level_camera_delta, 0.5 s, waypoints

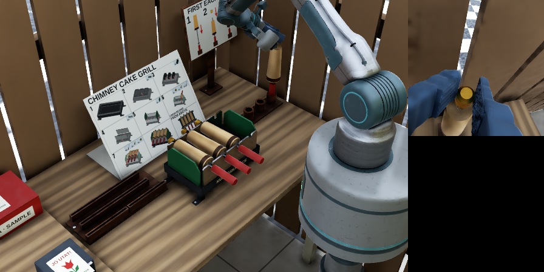R 270 1020 1744, 76 58 29, 36 0 -93, 21. Base. Camera 1325, 0 65 76, 100 0 0

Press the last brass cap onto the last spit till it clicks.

R502510501500500500480
